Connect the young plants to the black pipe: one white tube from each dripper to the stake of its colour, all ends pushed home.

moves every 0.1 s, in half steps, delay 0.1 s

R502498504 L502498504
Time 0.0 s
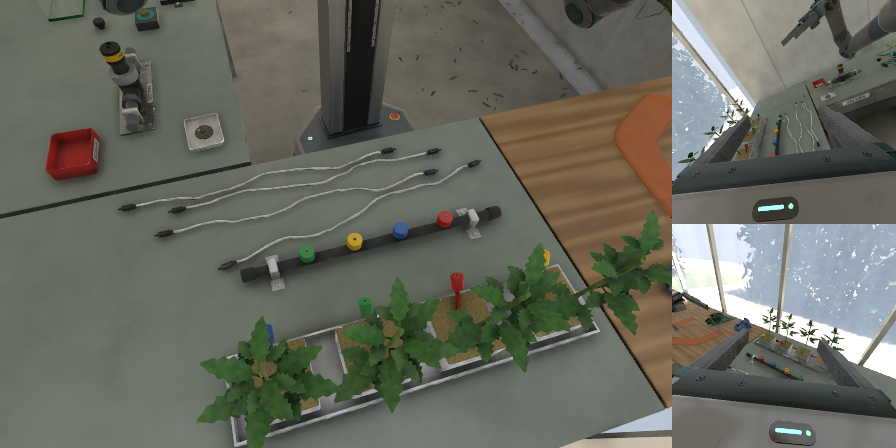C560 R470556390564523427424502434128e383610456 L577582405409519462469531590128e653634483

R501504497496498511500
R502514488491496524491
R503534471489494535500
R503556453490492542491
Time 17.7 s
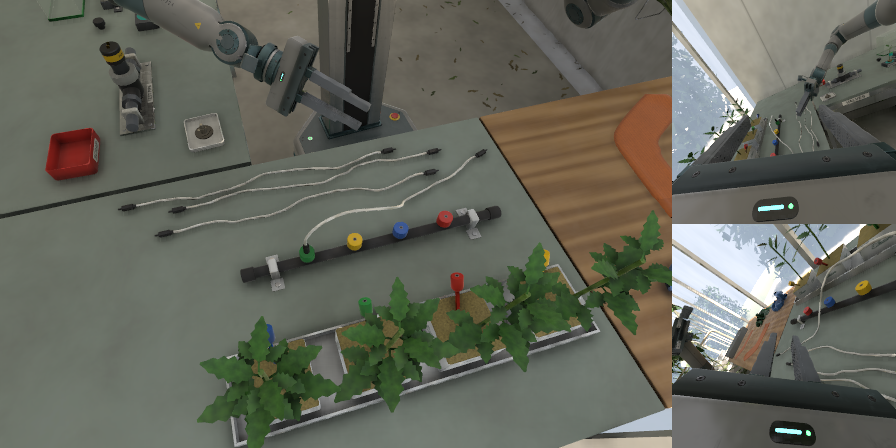C560 R511630380588527460459586469027e381587447 L577582405409519462469531590128e653634483

R589506551545502498500e548532440
R592510545546500500500
R593512538546500500500
R592514532547502503500
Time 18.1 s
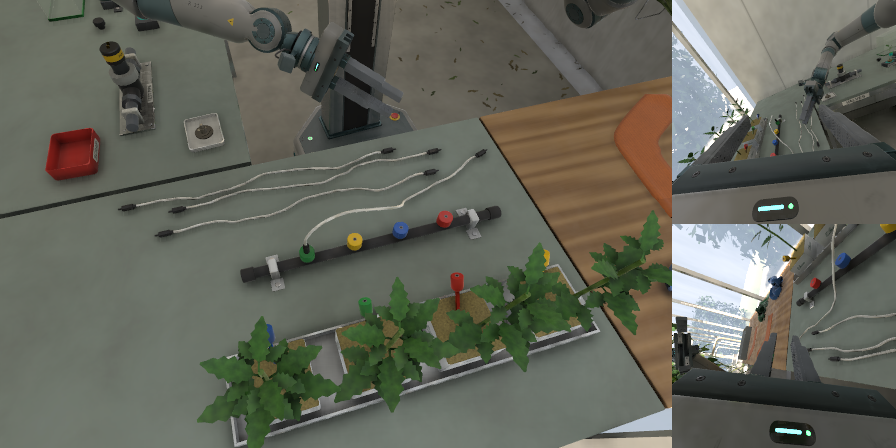C560 R527631389587536467461592495027e388593437 L577582405409519462469531590128e653634483

R590516526546502506500
R588520521545502509500
R586522517543500510500
R581524511544502511500
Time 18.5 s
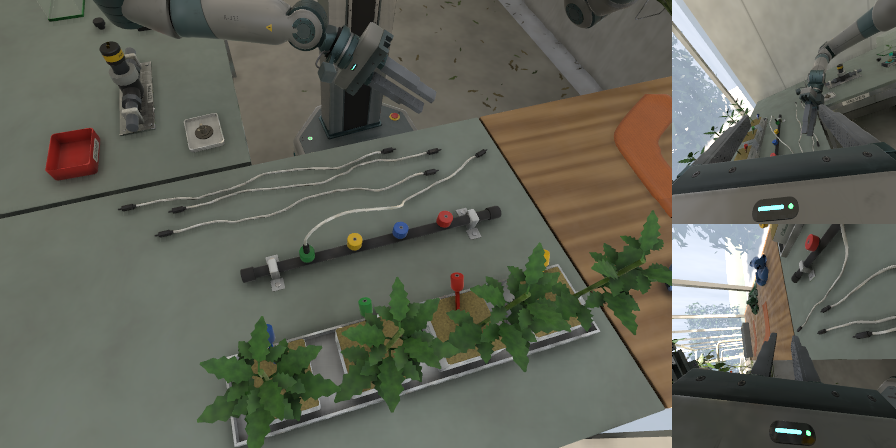C560 R543635393586546478458588522027e402598424 L577582405409519462469531590128e653634483

R576524509544502511500
R570524505543504514500
R564524503542504517500
R559526501542504517500
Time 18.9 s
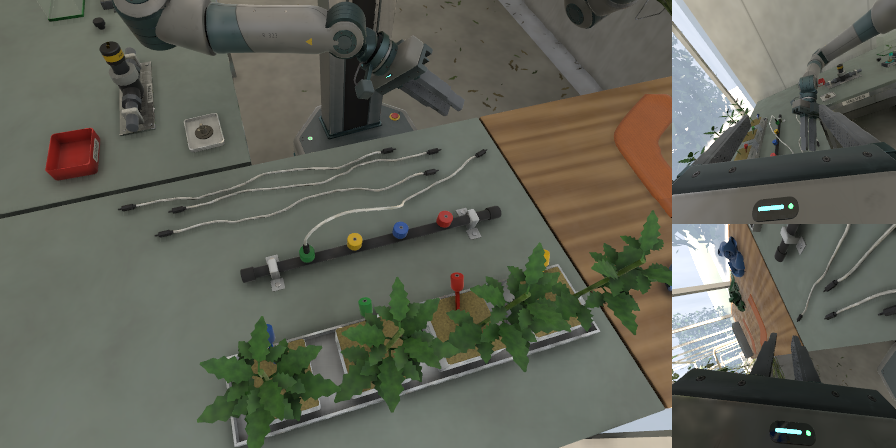C560 R557640394582556492453575546027e418600412 L577582405409519462469531590128e653634483

R554526498542504517500
R549526496542504517500
R541524495543504518500
R537524495541506519500
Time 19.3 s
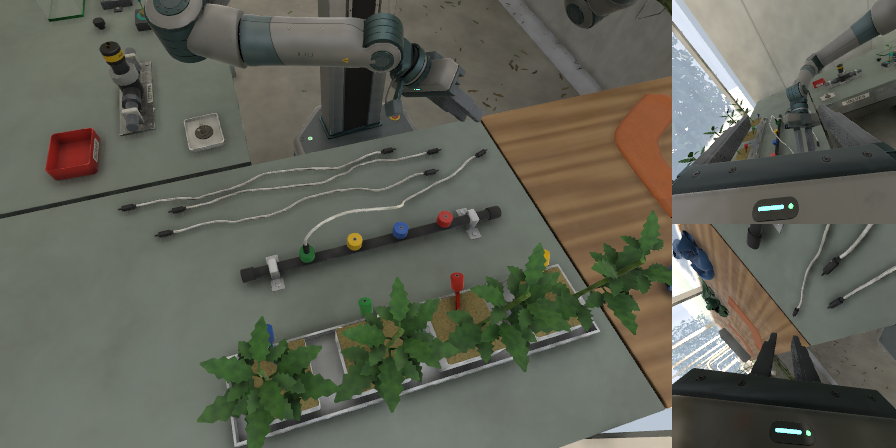C560 R567645394576565506447555565027e433600404 L577582405409519462469531590128e653634483

R531522495539506520500
R529522496539506520500
R524522496540506522500
R523522497542508521500
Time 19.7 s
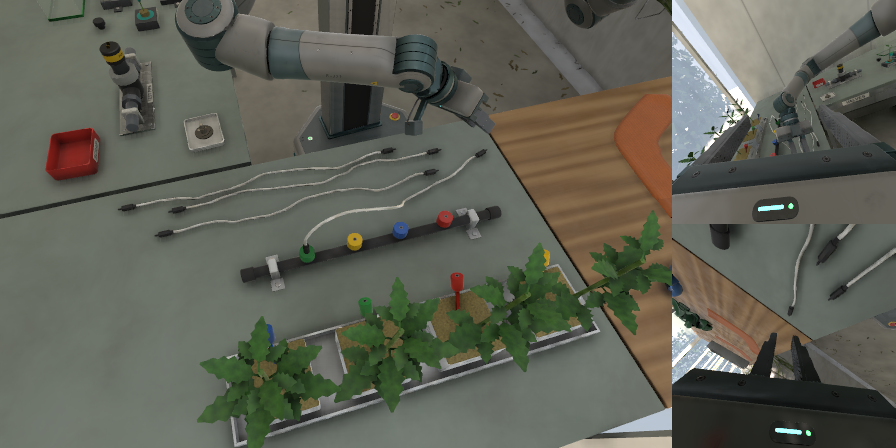C560 R574649393568570522444530578027e446601400 L577582405409519462469531590128e653634483

R520524496539508520500
R516530497528506514500
R514536496515502509500
R508526499506500504500e526510500
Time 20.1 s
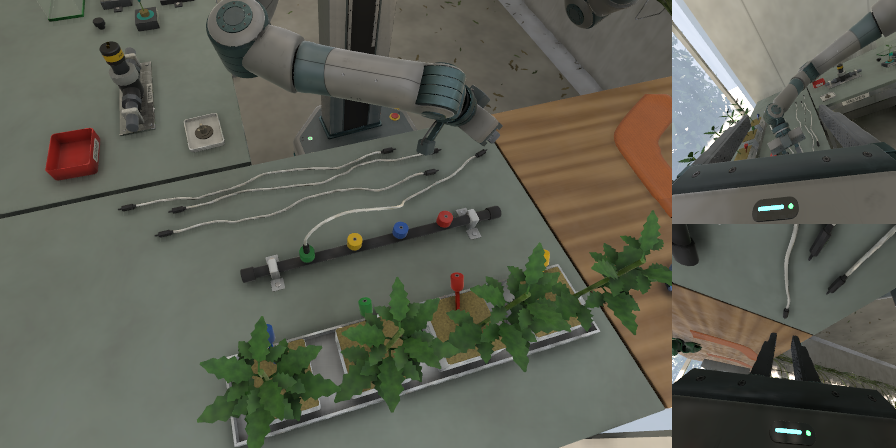C560 R578654391560571536446503584027e457603398 L577582405409519462469531590128e653634483

hold
hold
hold
hold
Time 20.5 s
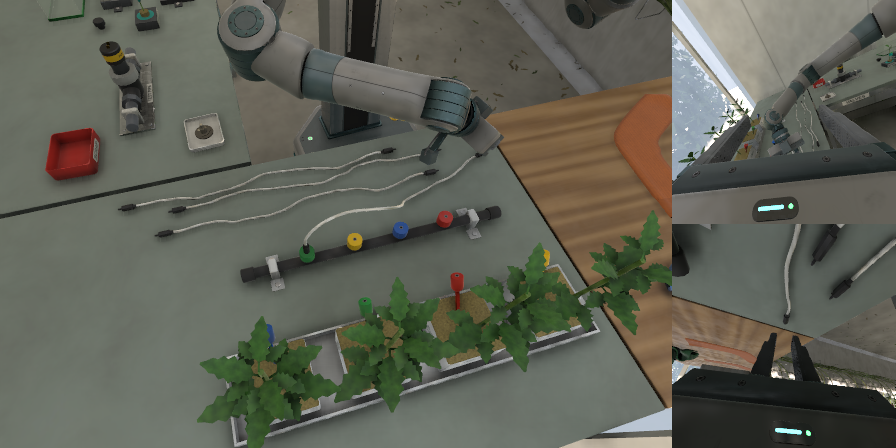C560 R579658391559571539446500584027e460604398 L577582405409519462469531590128e653634483

hold
R498500501
hold
R496500502
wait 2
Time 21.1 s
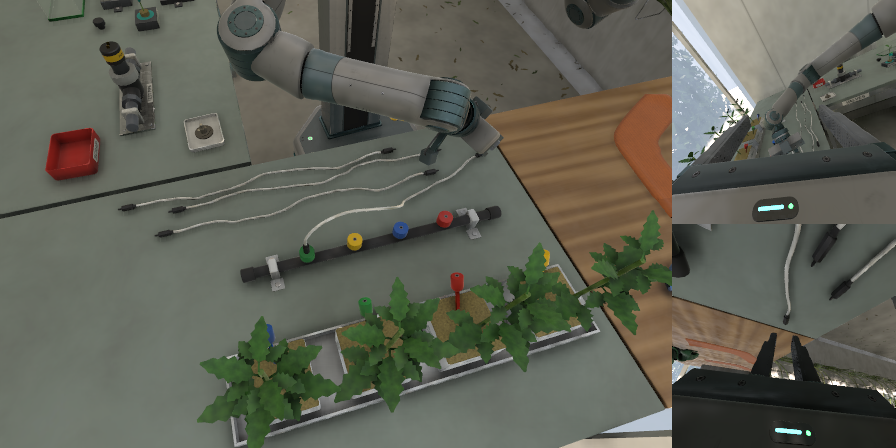C560 R579658391559571538446500584027e460604398 L577582405409519462469531590128e653634483

hold
R499520503
R500542504500498500500
R500550504
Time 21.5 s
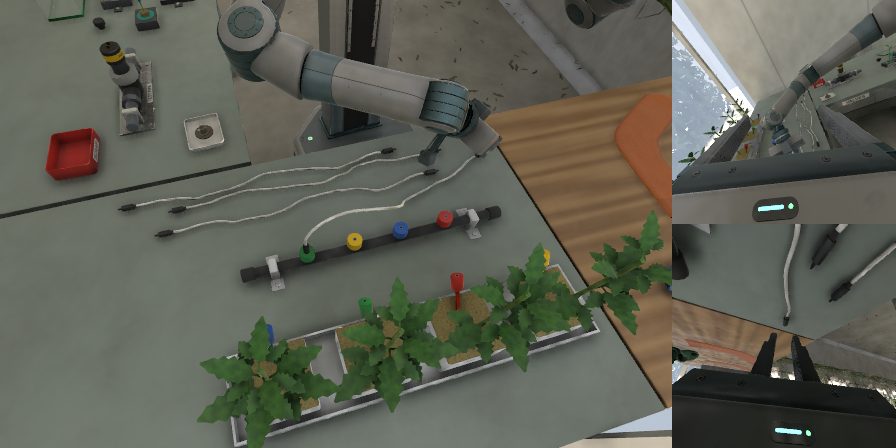C560 R578660391559571538446500584027e460604398 L577582405409519462469531590128e653634483

R500542504500498500497
R499530503
R499522503
hold
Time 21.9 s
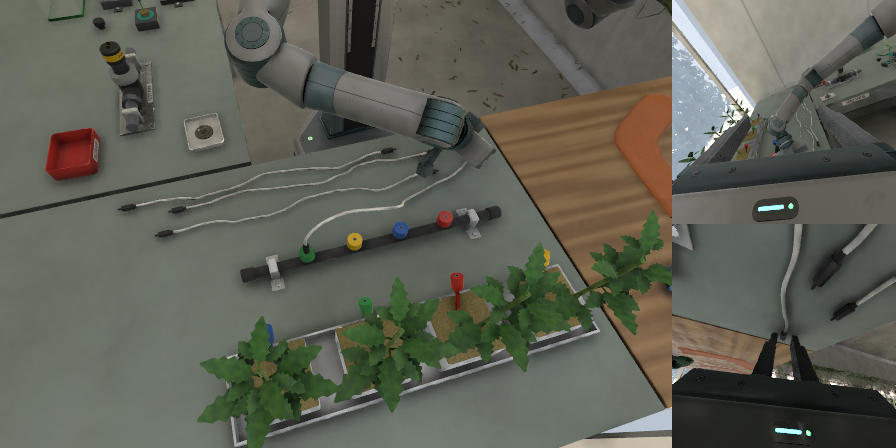C560 R579667391559571539445500583024e462609400 L577582405409519462469531590128e653634483

hold
hold
R498500501500500500476
hold
hold
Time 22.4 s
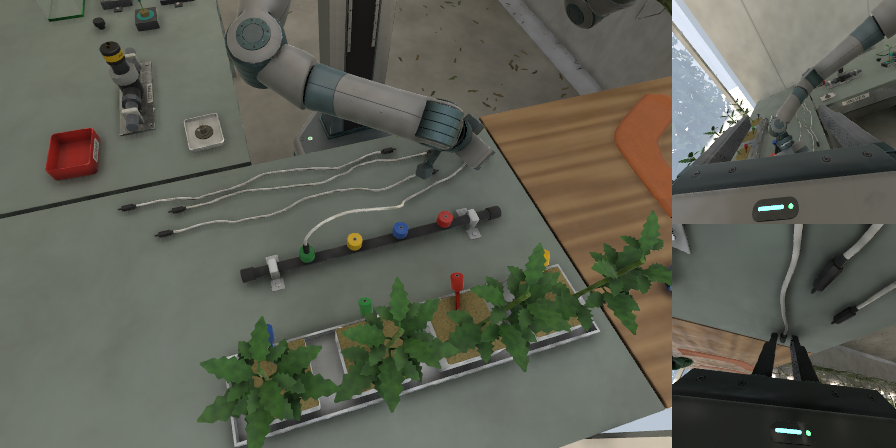C560 R579668391559571539445500583013e462610400 L577582405409519462469531590128e653634483

hold
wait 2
R496478502494498501500
R495454498487494501500e494462487
R492438491476490500500
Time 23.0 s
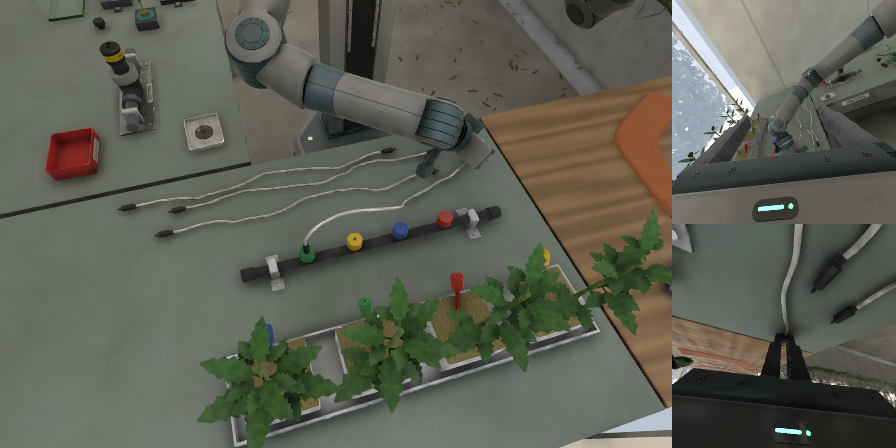C560 R578667391559571538444501583010e462610400 L577582405409519462469531590128e653634483

R486442487465486500500
R481448482459484500500
R477450477457484501500
R473450473458484503500
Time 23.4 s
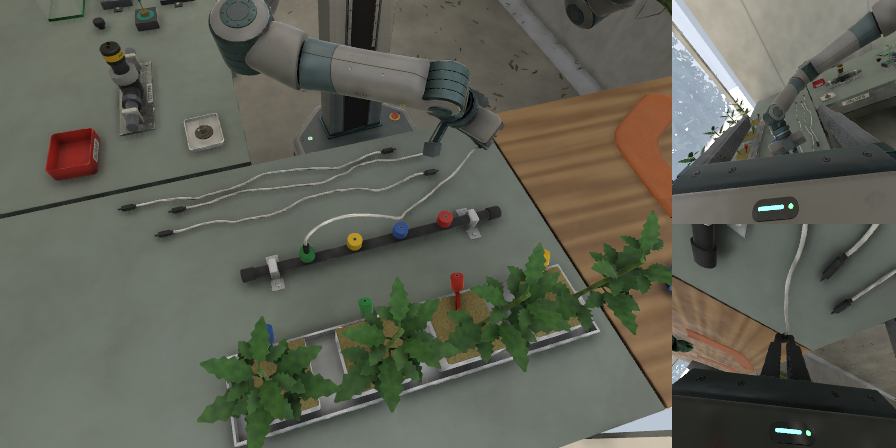C560 R576657388556579527437518576010e458600397 L577582405409519462469531590128e653634483

R468452466458488503500
R462452462457490506500
R458454459455490506500
R453454453455492506500e467450499
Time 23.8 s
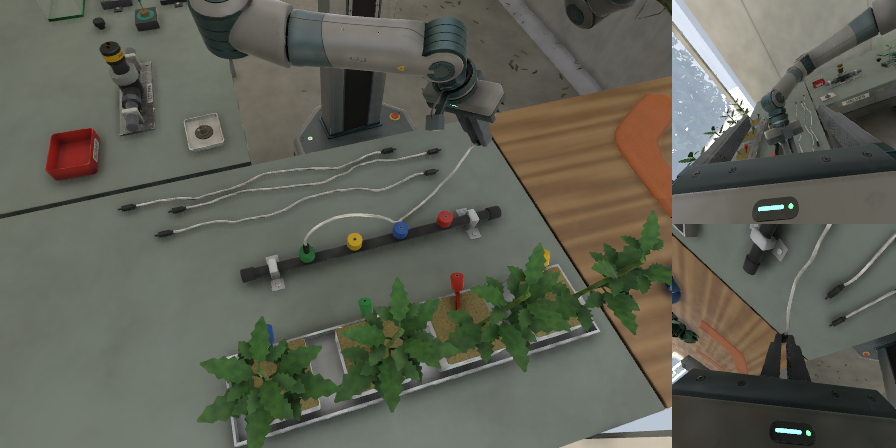C560 R570648382552585509431536563010e453591396 L577582405409519462469531590128e653634483

R447456449456494508500e460450502
R443456444456498508500
R439458439454500509500
R436460434455502511500
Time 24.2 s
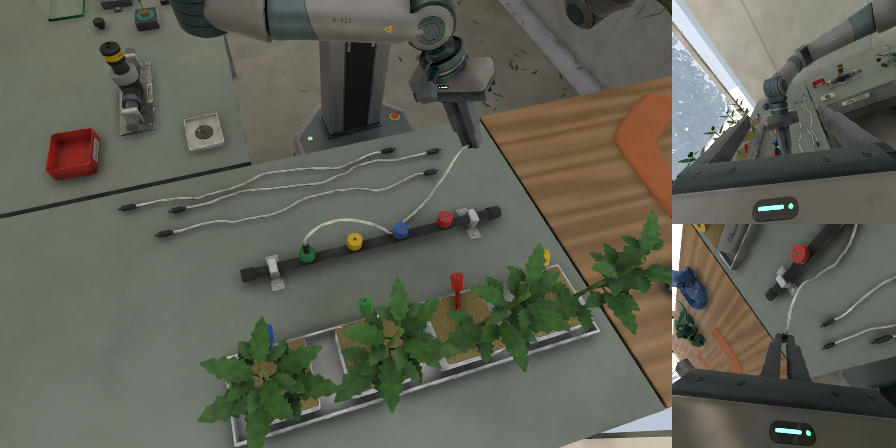C560 R561640372548586486427548549010e445582396 L577582405409519462469531590128e653634483

R431462432455504511500
R429462426455508513500
R425466423455510513500
R423468418458512514500
